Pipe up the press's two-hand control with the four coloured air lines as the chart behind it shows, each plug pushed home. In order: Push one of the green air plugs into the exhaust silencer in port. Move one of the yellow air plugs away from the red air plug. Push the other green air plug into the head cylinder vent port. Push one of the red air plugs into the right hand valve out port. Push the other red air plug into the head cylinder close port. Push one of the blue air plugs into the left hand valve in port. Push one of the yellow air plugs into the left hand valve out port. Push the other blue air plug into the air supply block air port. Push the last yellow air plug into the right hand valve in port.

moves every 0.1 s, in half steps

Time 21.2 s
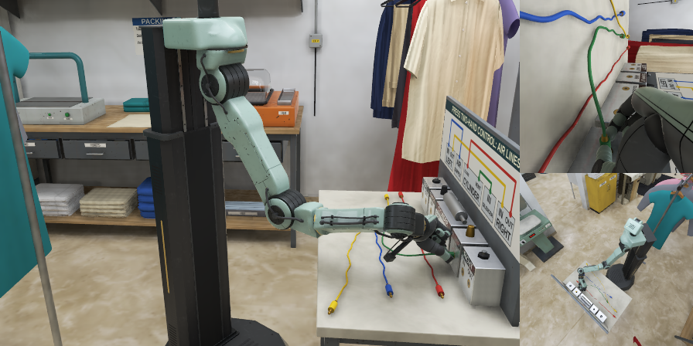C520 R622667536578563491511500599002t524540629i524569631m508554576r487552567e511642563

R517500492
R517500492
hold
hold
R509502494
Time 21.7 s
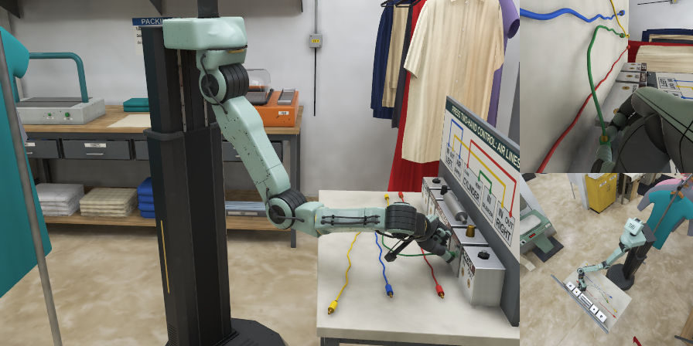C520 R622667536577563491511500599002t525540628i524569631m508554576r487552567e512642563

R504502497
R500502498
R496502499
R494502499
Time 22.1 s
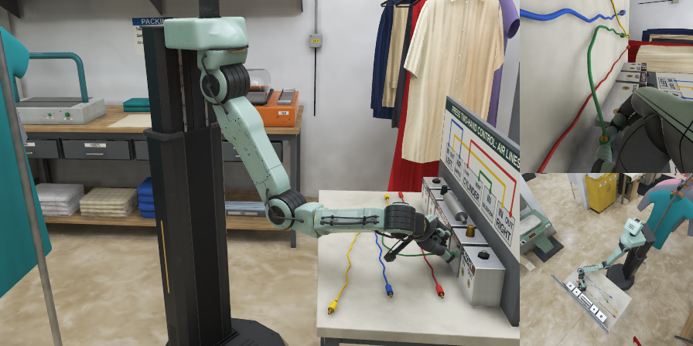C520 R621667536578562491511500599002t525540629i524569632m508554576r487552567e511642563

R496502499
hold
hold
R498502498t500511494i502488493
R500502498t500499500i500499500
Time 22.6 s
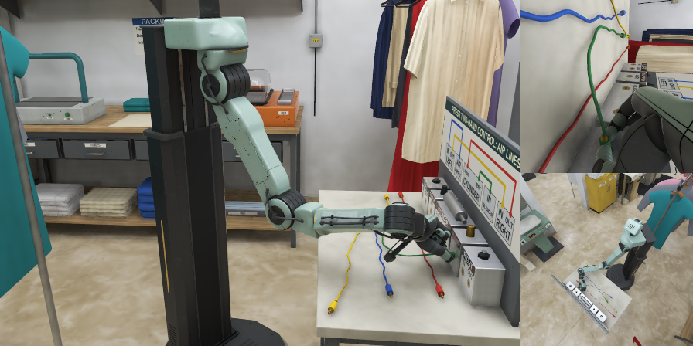C520 R621667536578562491511500599002t524540629i524569632m508554576r487552567e511642563

R500500498i500501500
R500498498t500499500
Rt500499500i500501500
R500496500
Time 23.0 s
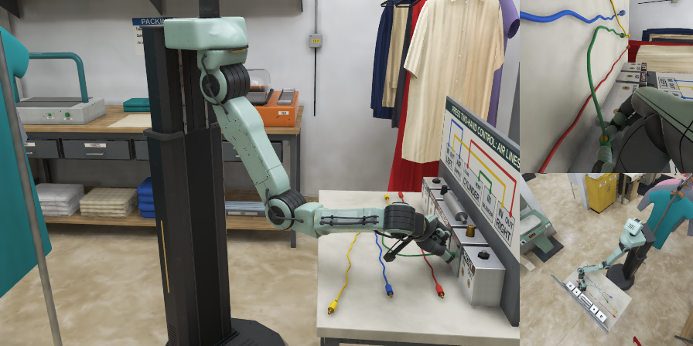C520 R621667536578563491511500599005t524539629i524571632m508554576r487552567e511642563

Rt500495500i499505499m500500501r500500501
Rt499492501i499510498m500499506r500498505
Rt499495500i499508499m500498509r500499506
Rt499499499i500503499m500498509r500499506
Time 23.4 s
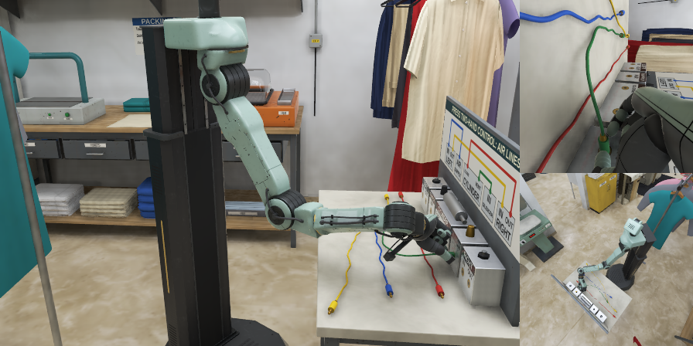C520 R621666536578562491511500599015t523532629i523580631m508552584r487551573e511642563

R500498500i500499500m500500507r500499506
R495482507502502502500r500498505
R490468519505506503500r500498504
R487474548512514510500r500499502
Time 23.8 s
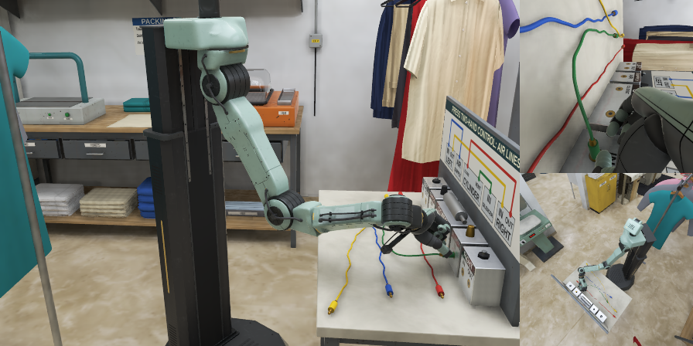C520 R620662539576564490515498599013t523533628i523579631m508553589r487548579e510643564

R491486575520522516500m500500501
R496496597526530519500
R495502605529534521500
R494504609529534523500
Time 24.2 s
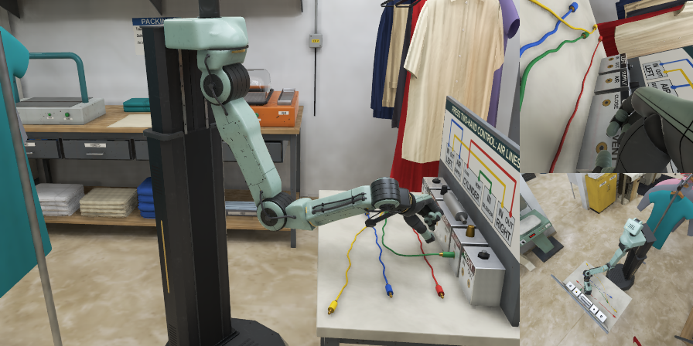C520 R618662557564576488536485592013t523533628i523579631m508553589r487548579e504649576

R496504607531534522500
R496506607531534522500
R496508607531532522500
R498508607529532521500
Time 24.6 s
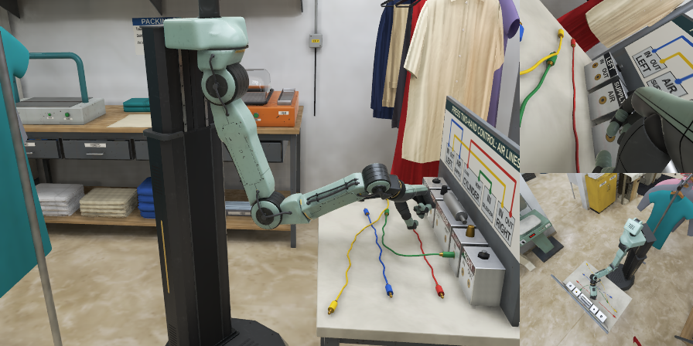C520 R616664584544590493564474572013t523533628i523579631m508553590r487548579e499652586

R498508607529534521500
R495508605531534522500
R495506605531534522500
R495508605531534522500
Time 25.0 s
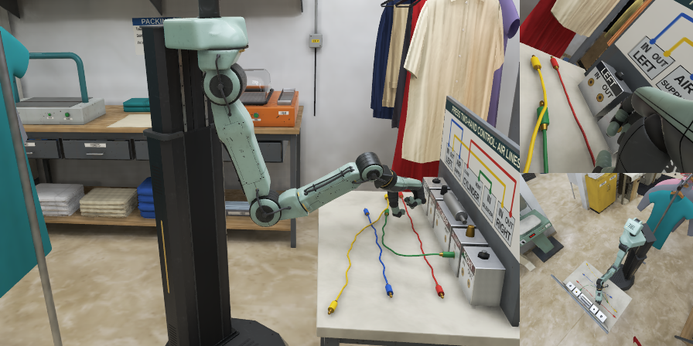C520 R614666608527596504585474546013t523533628i523579631m508553590r487548579e497654594

R497510603531534522500
R495510603531534522500
R495508603529534523500
R495508603529534523500
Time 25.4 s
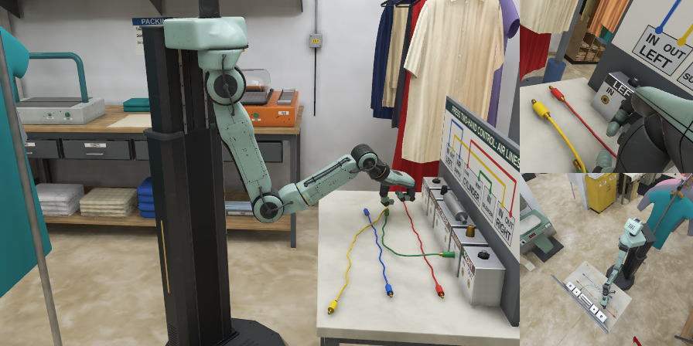C520 R612668628514597518596482521013t523533628i523579631m508553590r487548579e498654600

R495510601529534521500
R496510591526530519500
R497506576524526516500
R496506558519520512500
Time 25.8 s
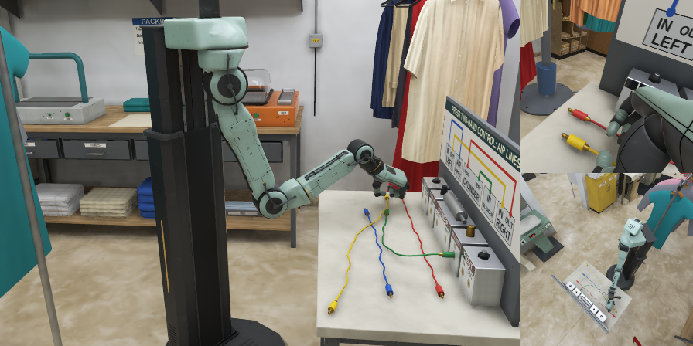C520 R610670651506593536600497494013t523533628i523579631m508553590r487548579e500652606

R496504542512514508500
R498500521507506505500
hold
hold
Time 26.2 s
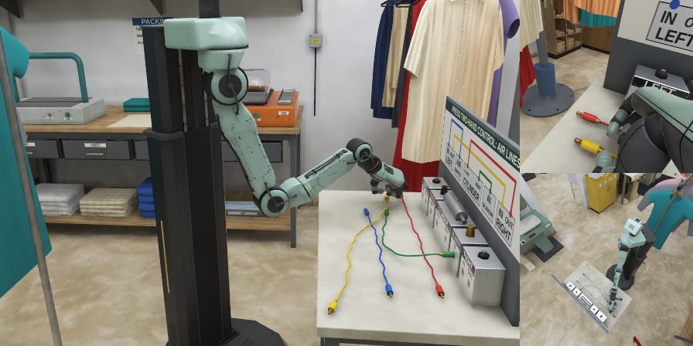C520 R610670655504592540599500489013t523533628i523579631m508553590r487548579e501652607

R500500500
R500502502
R504510509
R506518517500502500500
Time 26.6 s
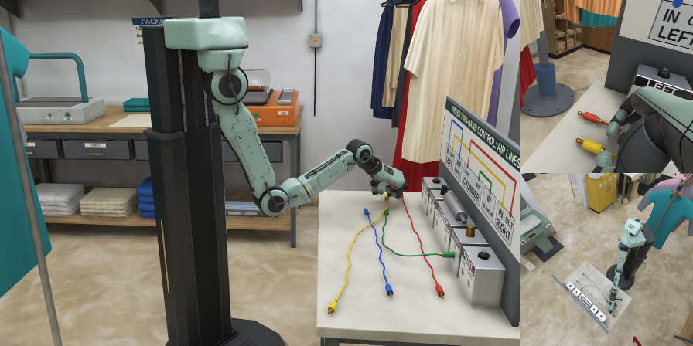C520 R610672656504592540599500489013t523533628i523579631m508553590r487548579e501652608

R506530519
R504536518t499501500i500498500
R502528512500502500500t500505500i501495500
R501516506i501495500
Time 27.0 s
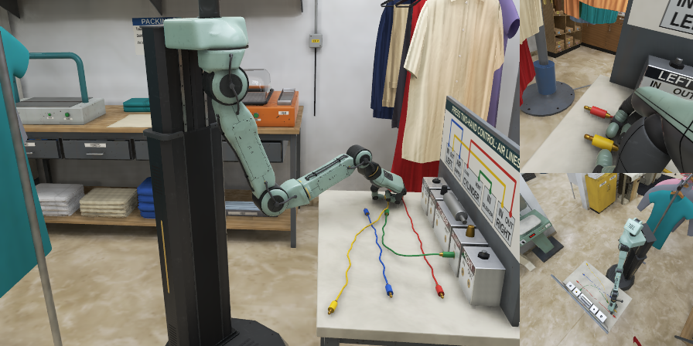C520 R611678660504592540599501488009t522536629i524576631m508553590r487548579e500652609

Ri501495500
Ri500495500
R500500500t499501500i500495500
Rt499502500i500495500
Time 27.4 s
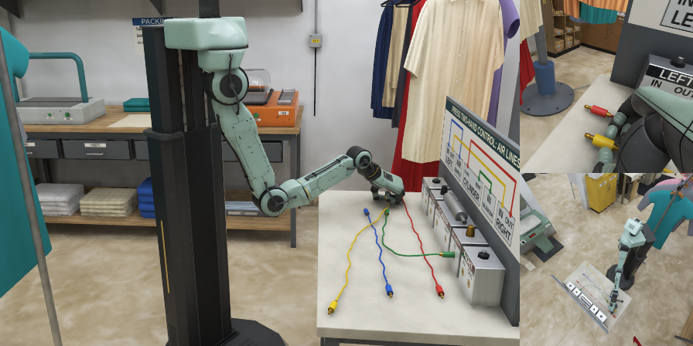C520 R611679660505592540599500488004t522538629i524570631m508553590r487548579e500652609

Rt500500499i501498498
Rt500505497i501495496m500500497r500500497
Rt501509495i502491494m500499496r500500496
Rt501512495i502489495m500500496
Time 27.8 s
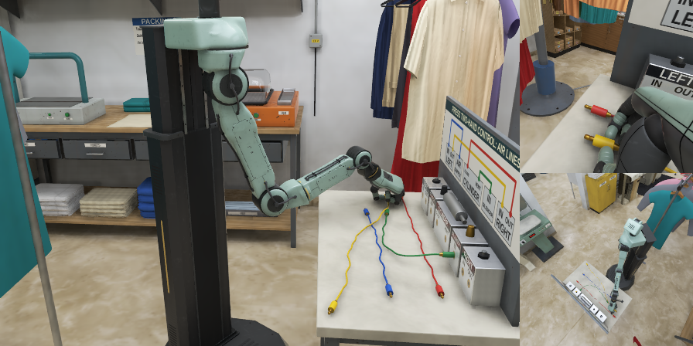C520 R611679660505592540599500488002t522539627i525569629m508552586r487548576e500652609

Rm500500496r500500497
R498490500m500500496r500500497
R498476498t502511496i502489495m500500496r500500497
R493458495m500500496r500501497
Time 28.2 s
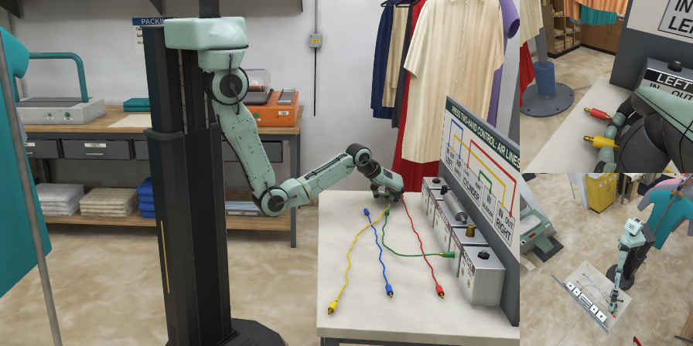C520 R611675660505592540599500487001t522540628i525568630m508553581r487548572e500652609

R484442491m500500496r500501497
R469428488500498500500
R454416483500496500500m500501497r500501497
R434422487498494500500
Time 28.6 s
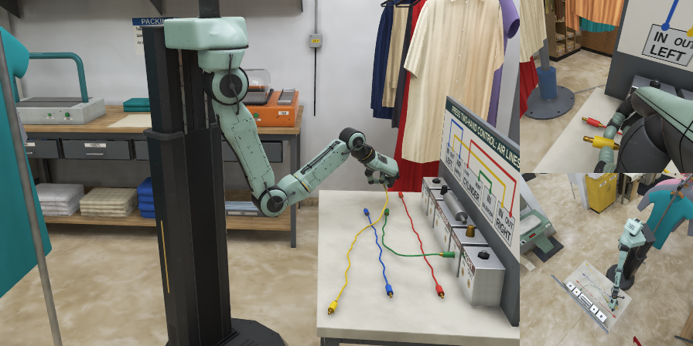C520 R603659657505592540599499489002t522540628i525568630m508553577r487550569e500652608

R416438497498494502500
R405470514500494502500m500501499r500502499
R402502529500494502500
R410536541500494502500
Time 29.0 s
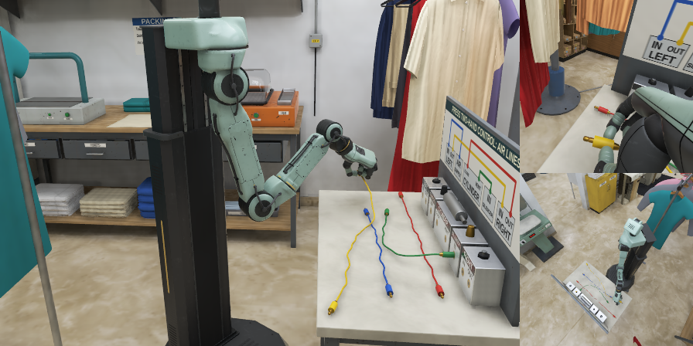C520 R585654659504592540600499492002t522540628i525568630m508554576r487552567e489655607

R429562552500494502500
R449576551500494502500
R467578548500494502500
R478572539
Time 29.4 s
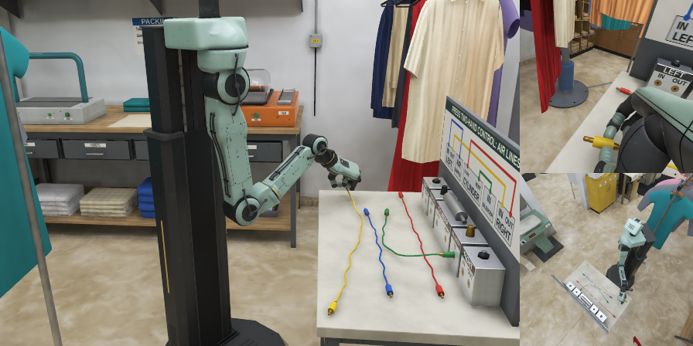C520 R572670671502592540600500496002t522540628i525568630m508554575r487552567e477657603

R485560528
R491542514
R495524505
R498512502t501505498i500495497
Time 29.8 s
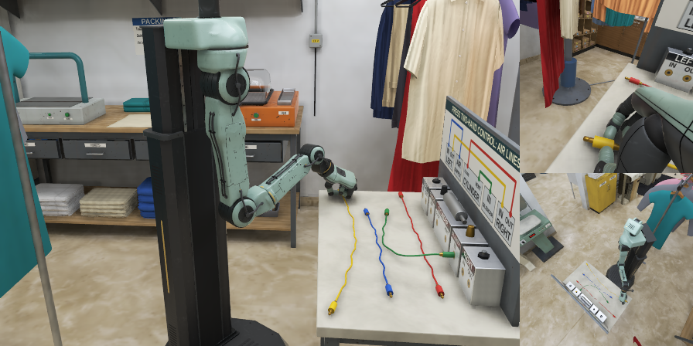C520 R570679674501592540600500497002t522540628i525568630m508554575r487552567e474658601

Rt500499500i500499500
Ri500501500
hold
Rt500499500i500501500
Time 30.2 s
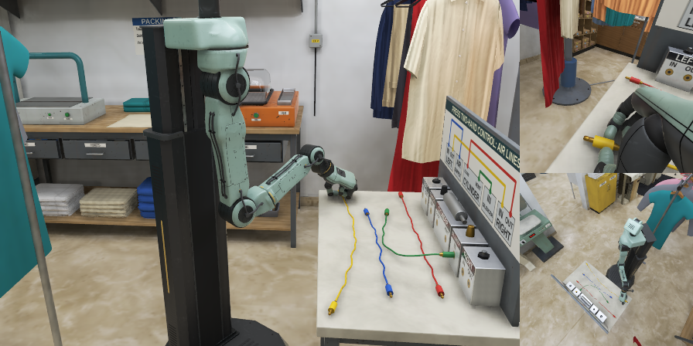C520 R570679674501592540600500497005t521538628i525570631m508554575r487552567e473658601

Rt500498500
Rt500494501i500505499m500500501r500499501
Rt501491502i499510499m500499506r500498506
Rt501493501i499508499m500498509r500497508
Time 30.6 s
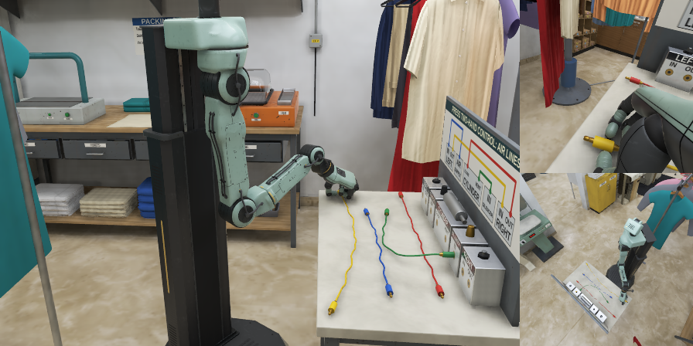C520 R570679674501592540600500497015t522531629i524578630m508553580r487550571e473658601

Rt501496500i499503500m500498509r500498508
R500500500m500500507r500499506
hold
R500498500t500502500m500500503r500500502
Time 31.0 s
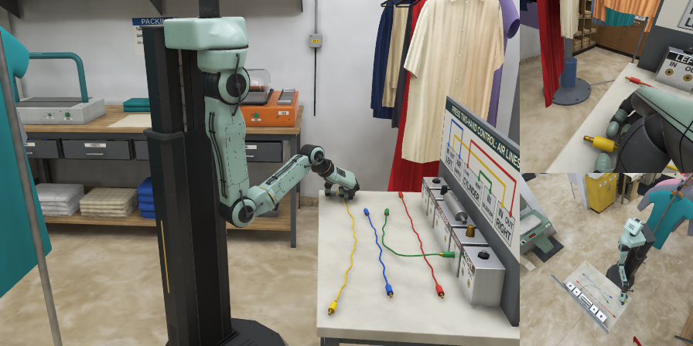C520 R570679674501592540600500497018t523529629i524579630m508553588r487549579e474658601

R500496500t500503500
Rt500504500r500500501
hold
hold
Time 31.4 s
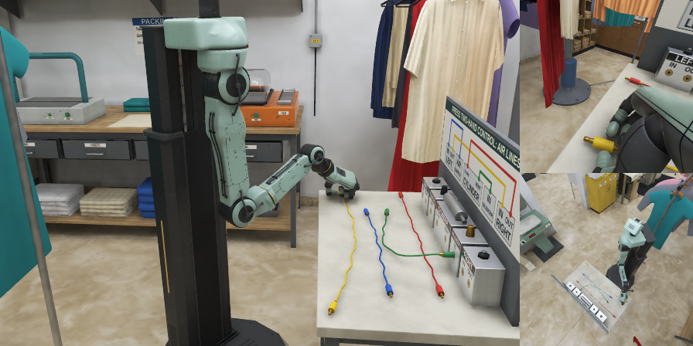C520 R570678674501592540600500497013t523533629i524579630m508552589r487549580e474658601

R503480495
R507464486500502500500
R520468461500506500500
R536480435500510500500
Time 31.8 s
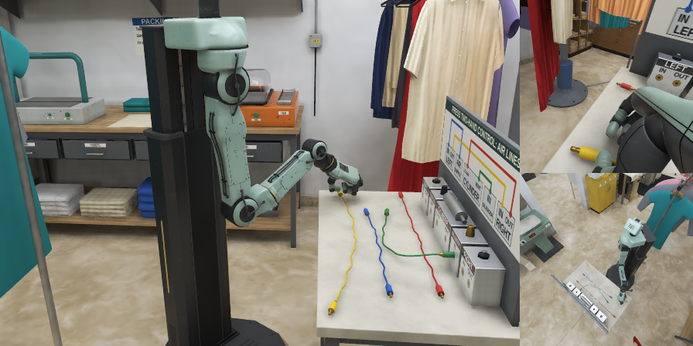C520 R574672668503592540600500494013t523533629i524579630m508552589r487549580e475657601

R546488417500512500500
R550494408498512500500
R552498405498514500500
R552498405500514500500
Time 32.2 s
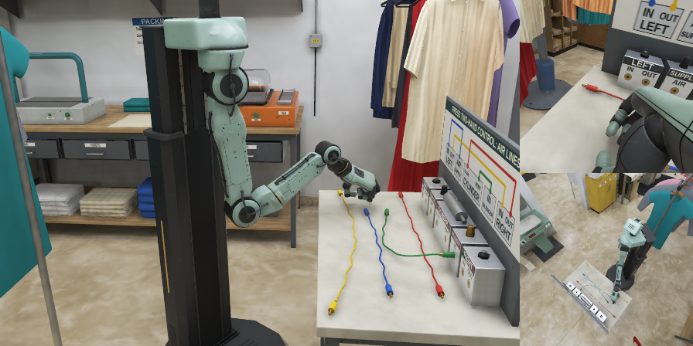C520 R585671648506592540599501484013t523533629i524579630m508552589r487549580e477657601

R552498405500514498500
R550498408498514498500
R546498417498514500500
R539498431498512500500
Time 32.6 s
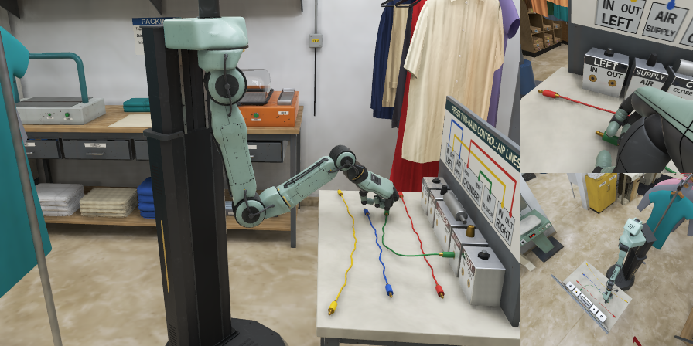C520 R596671629510592539597501475013t523533629i524579630m508552589r487549580e483657599

R528500447498510498500
R521498463
R510500481
R503500495500502500500
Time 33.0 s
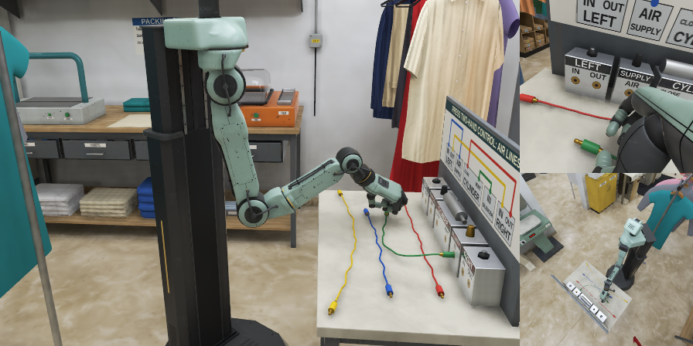C520 R600670622511592538596500472013t523533629i524579630m508552589r487549580e486656599

hold
hold
R504510507
R508520517
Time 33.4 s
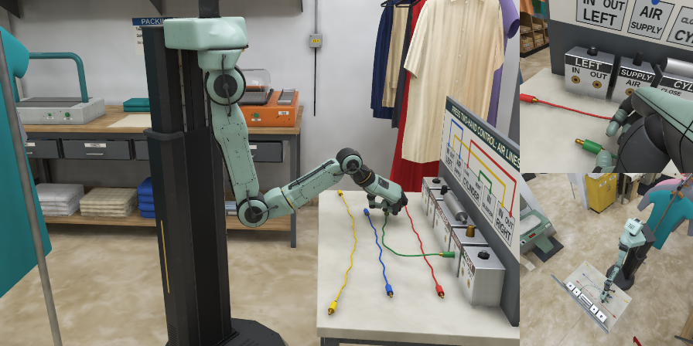C520 R601672623512592538596500471013t523533629i524579630m508552589r487549580e486656599

R508532521
R508536519i500499500
R504528511t500504500i500496500
R501516504i500496500
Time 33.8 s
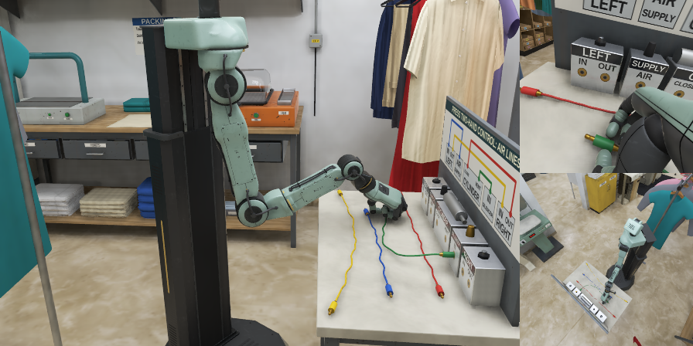C520 R602678627511592538596500471011t523534629i524577630m508552589r487549580e485656599

R500508502t499504500i500496500
Ri500496500
Rt500502500i501496500
Rt500502500i501495500
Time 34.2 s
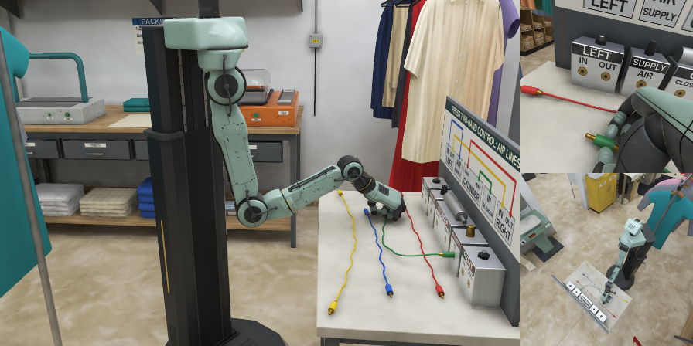C520 R602679627512592538596500471004t522539628i524572630m508552589r487549580e485656599

Rt500502500i501495500
Rt500500499i500499499
Rt500504498i500496497m500500497r500500497
Rt501508496i501492495m500499496r500500496
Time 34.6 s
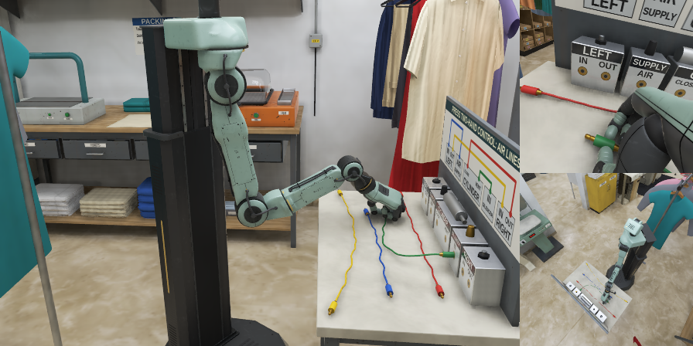C520 R602679627512592538596500471002t523539628i524569630m508552588r487549578e485656599

R500498500t500504498i500496498m500500496
R500490500t500505499m500500496r500500497
R501478496500502500500m500500496r500500497
R501470484500512500500i501496499m500500496r500500497
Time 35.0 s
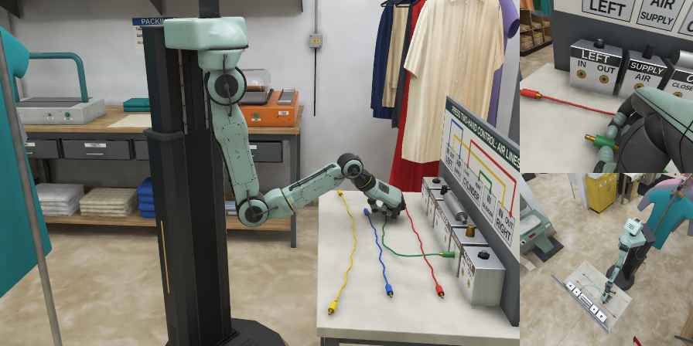C520 R602676626512592538595500469002t522540628i524570630m508552582r487549574e485656599

R503466467500522500500m500500496r500501497
R507472445498536500500t501505498i501495498m500500496r500501497
R509482425498548500500t501506497i501494497m500500497r500501497
R509488416500554500500t501507497i501493497m500501498r500501497
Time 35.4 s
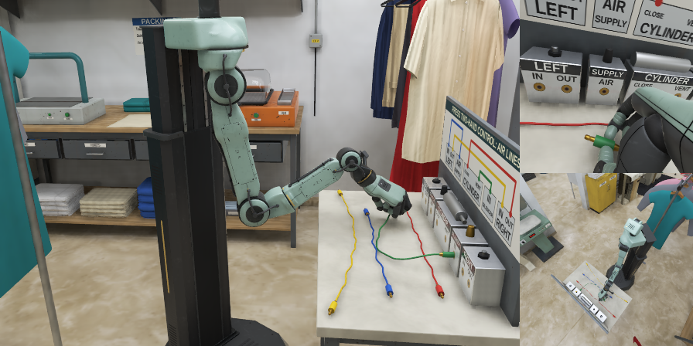C520 R604671612523592533582500442001t522540628i525569630m508552578r487550570e486656599

R511492414500556500500t501508496i501492496m500501498
R511494414498556500500t502509496i502491495m500502498r500501498
R511496414498556502500t502511495i502490495
R511496414498556502500
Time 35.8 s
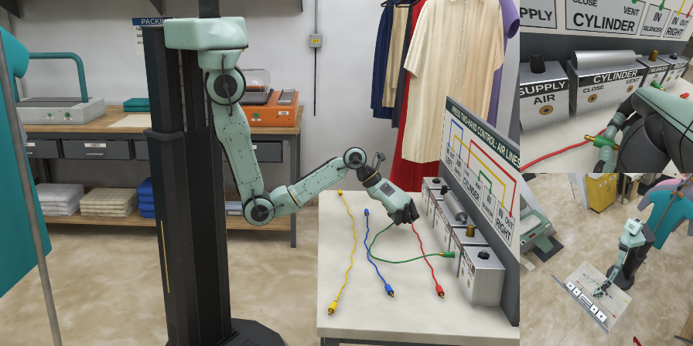C520 R607669593534592521551501414002t522540628i525569630m508554576r487551567e490655599

R513494414496556501500t502512495i502489495
R513496414496556501500
R511496416498556502500
R513494418498556502500
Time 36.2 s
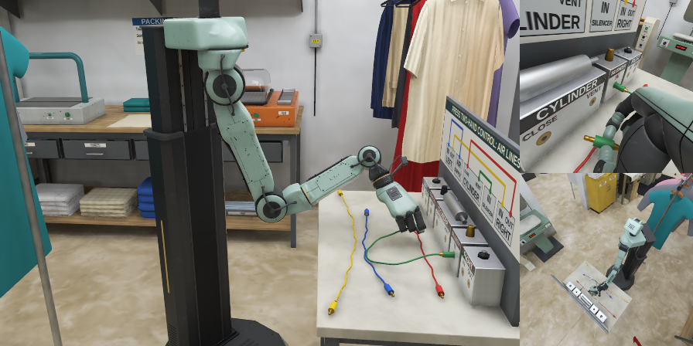C520 R610668574539592505511501401002t522540628i526568630m508554575r487551567e501653599

R514496421498552502500
R517500433498544500500
R518502449498532500500
R519504472498518502500
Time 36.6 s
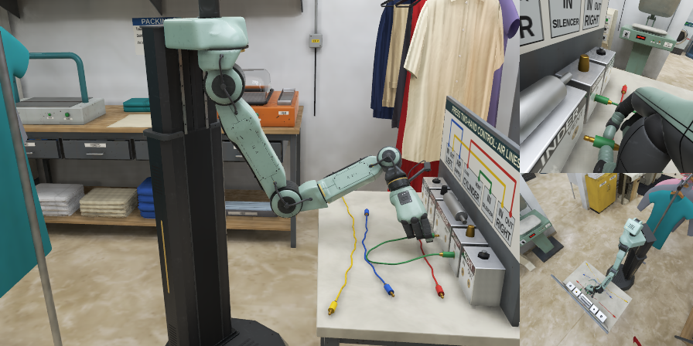C520 R614668560538592493482500402002t522540628i526568630m508554575r487551567e513648597

R516506489
Rt502508497i500493496r499501500
R502502500t501505499i499495498
hold
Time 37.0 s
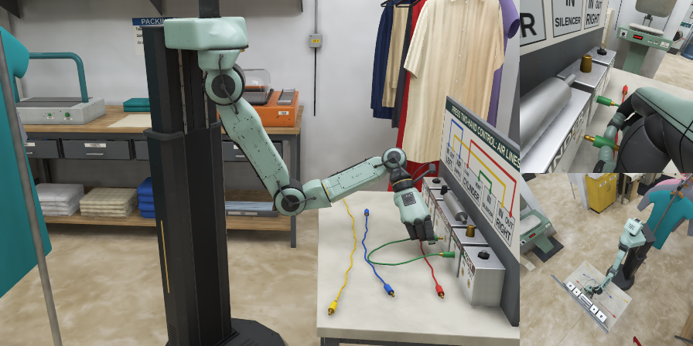C520 R616669560537593492481500402003t522540629i525569631m508554575r486552567e515646596

Ri500495498
Rt502506497
Rt502508496i501493496
R504500501500498500500t502509496
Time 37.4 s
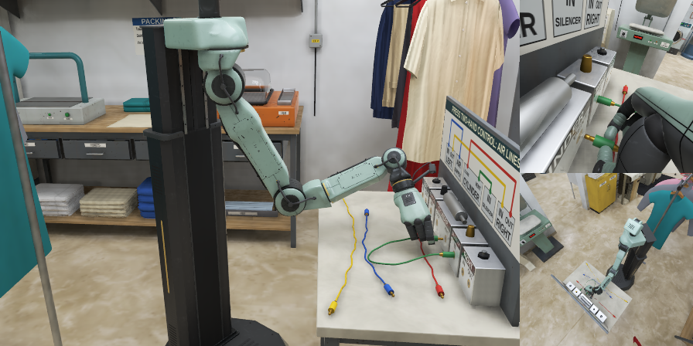C520 R616669560537592493481500402002t523540629i524569631m508554575r486552567e515646596

R508500500500496500500i501492496
R512500500
R512498498
R512498498
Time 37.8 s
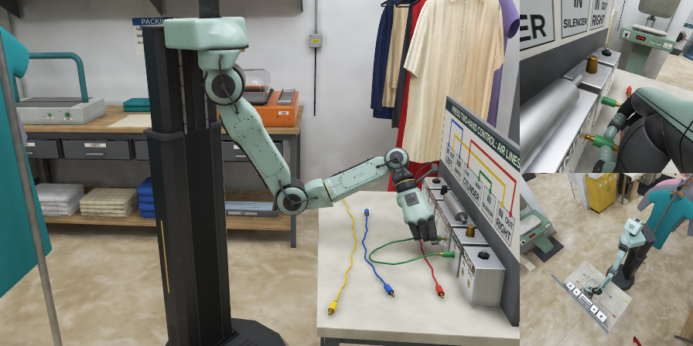C520 R619669560537593493483500402002t523540628i524569631m508554575r486552567e517646596

R512500498
R512500498
R510500498t502511496i502490495
Rt502513495i502488494
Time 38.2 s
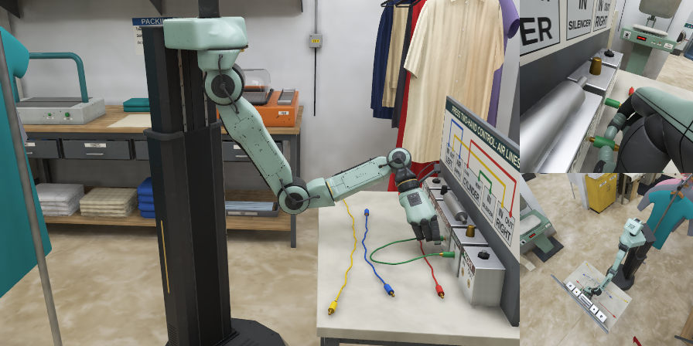C520 R620669559537592493483500401002t522540628i524569631m508554575r486552567e518645596

Rt503514494i503487493
Rt503516493i503485492
Rt504517491i503483490
Rt504518491
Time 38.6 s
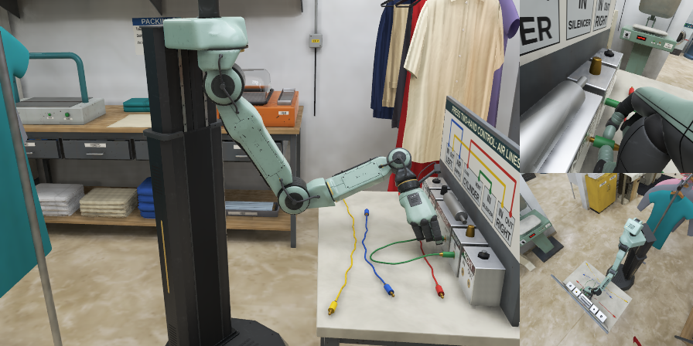C520 R620669559537592493483500402001t522541628i526568631m508554575r486552567e518645596

R504498501
R508498500i502483490
R512498500
R515500501
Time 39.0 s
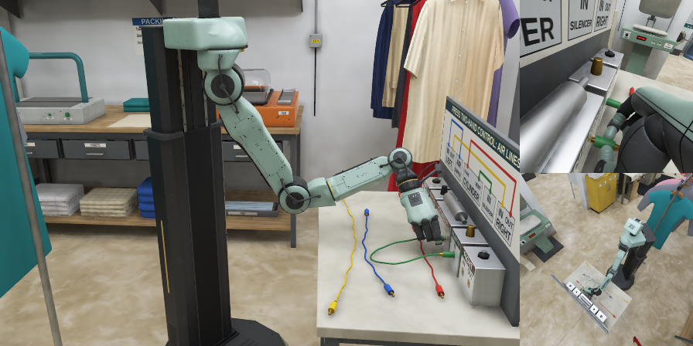C520 R621669559537593493483500402001t521541628i525568630m508554575r486552567e519644596

R516500501
R518500500
R518498500
R518500500
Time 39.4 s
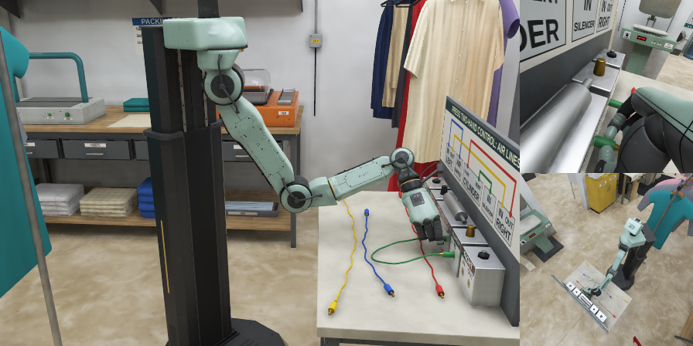C520 R622669559537593493482500402001t521541628i525568630m508554575r486552567e520644596

R515500501
Rt503517491
hold
hold
hold
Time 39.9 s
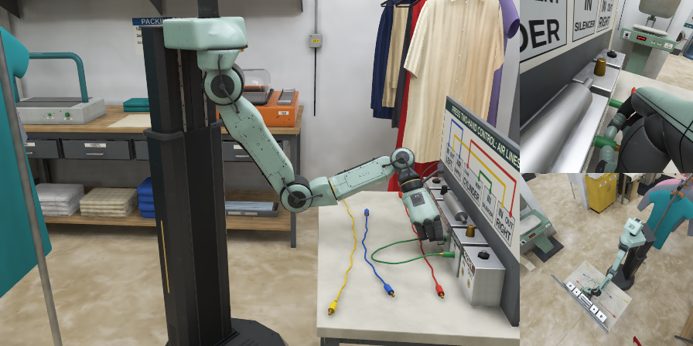C520 R622669559537592493482500402001t520541628i524569630m508554575r486552567e521644596

R506498501
R502498502
R496500501
R492500500
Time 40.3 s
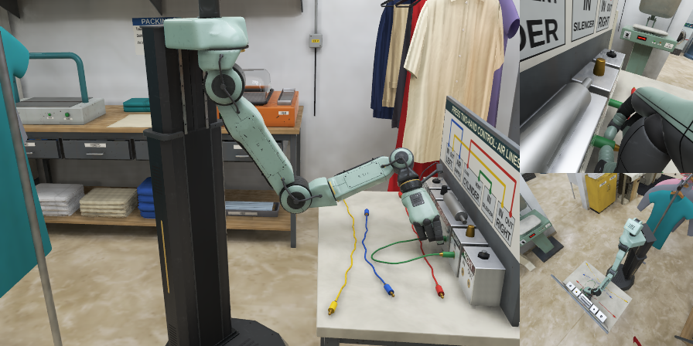C520 R622669559538592493483500402001t522541628i525568630m508554575r486552567e520644596

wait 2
R494498501
hold
Rt502514493i503487493
R498500500t501505498i501495498
